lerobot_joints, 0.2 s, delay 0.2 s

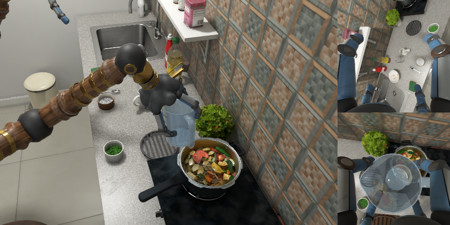R joints -51 72 46 90 -53 -102 111, 840 -4 1208, 53 1 -85, -51 -79 -32, 126, tips 0 -77 179, 67 4 179, 1 68 179, -64 4 178. L joints 82 76 -35 110 96 -100 80, 578 546 1367, 65 -31 -69, -51 -85 -11, 195, tips 0 110 179, 110 0 179, 0 -110 179, -110 0 179. Torso joints 321. Camera 589 -645 1876, 23 68 -69, 96 -28 4
{"right_j1.pos": -50.8, "right_j2.pos": 72.1, "right_j3.pos": 45.5, "right_j4.pos": 90.1, "right_j5.pos": -53.3, "right_j6.pos": -101.9, "right_j7.pos": 110.7, "right_grip.pos": 64, "right_thumb_x.pos": 0.0, "right_thumb_y.pos": -77.1, "right_thumb_z.pos": 178.6, "right_index_x.pos": 67.0, "right_index_y.pos": 4.2, "right_index_z.pos": 178.5, "right_middle_x.pos": 0.6, "right_middle_y.pos": 68.4, "right_middle_z.pos": 178.9, "right_ring_x.pos": -64.0, "right_ring_y.pos": 4.0, "right_ring_z.pos": 178.4, "left_j1.pos": 82.0, "left_j2.pos": 75.7, "left_j3.pos": -34.5, "left_j4.pos": 110.0, "left_j5.pos": 95.8, "left_j6.pos": -100.4, "left_j7.pos": 79.7, "left_grip.pos": 100, "left_thumb_x.pos": 0.0, "left_thumb_y.pos": 109.8, "left_thumb_z.pos": 178.8, "left_index_x.pos": 109.9, "left_index_y.pos": 0.0, "left_index_z.pos": 178.8, "left_middle_x.pos": 0.0, "left_middle_y.pos": -109.9, "left_middle_z.pos": 178.8, "left_ring_x.pos": -109.9, "left_ring_y.pos": 0.0, "left_ring_z.pos": 178.8, "t1.pos": 320.9}

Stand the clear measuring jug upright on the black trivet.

{"right_j1.pos": -58.5, "right_j2.pos": 70.0, "right_j3.pos": 49.4, "right_j4.pos": 93.4, "right_j5.pos": -48.8, "right_j6.pos": -101.3, "right_j7.pos": 118.8, "right_grip.pos": 57, "right_thumb_x.pos": -0.5, "right_thumb_y.pos": -57.3, "right_thumb_z.pos": 177.5, "right_index_x.pos": 30.9, "right_index_y.pos": 3.5, "right_index_z.pos": 169.5, "right_middle_x.pos": -2.6, "right_middle_y.pos": 26.9, "right_middle_z.pos": 167.0, "right_ring_x.pos": -25.1, "right_ring_y.pos": 13.1, "right_ring_z.pos": 165.5, "left_j1.pos": 82.0, "left_j2.pos": 75.7, "left_j3.pos": -34.6, "left_j4.pos": 110.1, "left_j5.pos": 95.8, "left_j6.pos": -100.3, "left_j7.pos": 79.7, "left_grip.pos": 100, "left_thumb_x.pos": 0.0, "left_thumb_y.pos": 109.8, "left_thumb_z.pos": 178.8, "left_index_x.pos": 109.9, "left_index_y.pos": 0.0, "left_index_z.pos": 178.8, "left_middle_x.pos": 0.0, "left_middle_y.pos": -109.9, "left_middle_z.pos": 178.8, "left_ring_x.pos": -109.9, "left_ring_y.pos": 0.0, "left_ring_z.pos": 178.8, "t1.pos": 320.9}
